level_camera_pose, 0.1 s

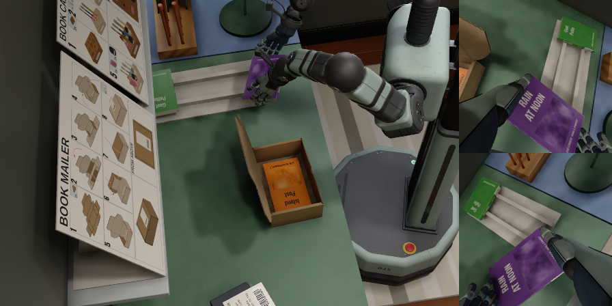R 23 1466 1316, -38 46 -80, -22 79 56, 26, tips 47 87 63, 23 122 80, 3 129 85, -15 122 82. L 10 1468 1256, -3 47 88, 43 -79 44, 25, tips 46 -87 63, 23 -118 84, 3 -130 84, -16 -123 81. Base. Camera 1653, -6 83 55, 100 7 0
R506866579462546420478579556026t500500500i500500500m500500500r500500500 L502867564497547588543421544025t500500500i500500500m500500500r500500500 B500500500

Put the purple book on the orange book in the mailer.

R506866577463544418476581554011t500499500i499493507m502493508r501497504 L503867566498544590543420541009i498508507m502507508r501506508
